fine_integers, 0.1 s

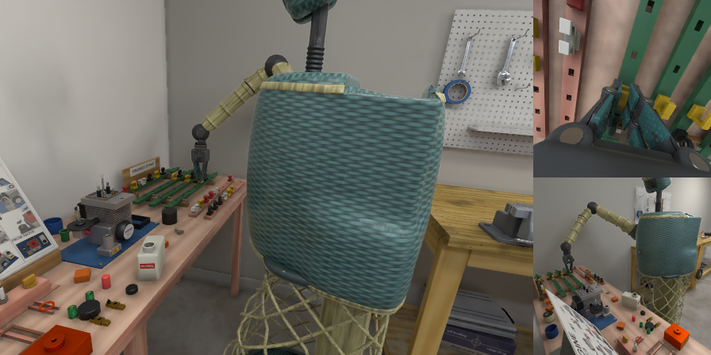R 698 -417 74, 0 -1 -100, 98 21 0, 13. Base. Camera -151 749 529, 36 -88 -29, -91 -40 7
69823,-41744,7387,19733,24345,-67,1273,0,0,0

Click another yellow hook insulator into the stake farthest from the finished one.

69841,-41718,6664,19726,24345,-56,1140,-4,0,-3
